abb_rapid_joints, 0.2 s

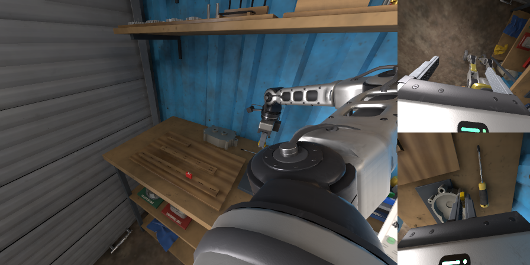R joints 66 122 -89 87 -76 71 -36, 128 -665 128, 0 0 -100, -1 -100 0, 8. L joints -9 127 29 112 130 -90 35, 341 301 354, 0 0 -100, 0 -100 0, 110. Torso joints 462. Base. Head -58 32. Camera 89 -76 507, 45 -72 -53, -85 -53 0
T_ROB_R: MoveAbsJ [65.7,122.2,-89.0,87.4,-75.6,71.4,-36.4], vmax, fine, tool0;
T_ROB_R: g_MoveTo 7.9;
T_ROB_L: MoveAbsJ [-8.6,127.2,28.9,112.4,130.4,-90.2,35.1], vmax, fine, tool0;
T_ROB_L: g_MoveTo 110.0;
Set_torso [462.4];
Set_base [0.0,0.0,0.0];
Set_head [-58.0,32.1];

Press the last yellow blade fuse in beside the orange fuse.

T_ROB_R: MoveAbsJ [65.8,122.5,-89.1,87.5,-75.6,71.3,-36.5], vmax, fine, tool0;
T_ROB_R: g_MoveTo 0.0;
T_ROB_L: MoveAbsJ [-8.3,127.0,28.9,112.7,130.4,-90.3,35.2], vmax, fine, tool0;
Set_base [-35.7,0.0,0.0];
Set_head [-57.9,32.0];
